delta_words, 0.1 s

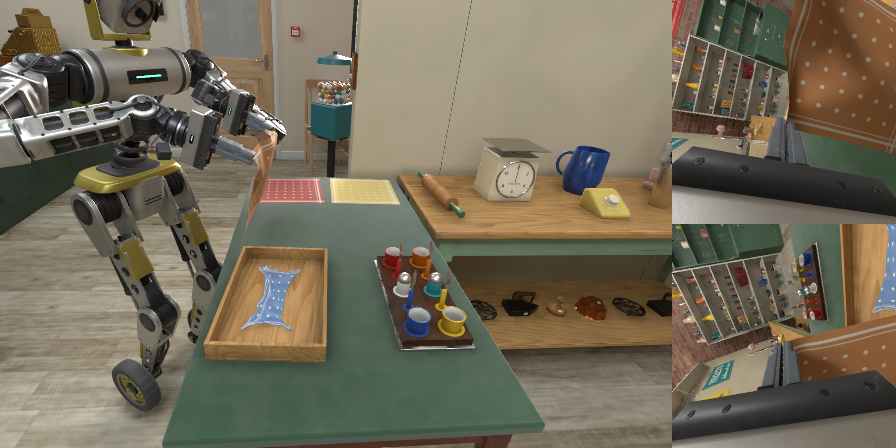R -168 230 720, 94 35 -2, -35 94 1, 1. L -167 231 959, 86 32 -39, -35 94 1, 2. Base. Camera 543, 2 46 89, 100 -4 0

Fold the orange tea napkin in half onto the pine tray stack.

R left 2 up 2 away 1 tipaway 0 open 1 L left 2 up 1 away 1 tipaway 0 close 1
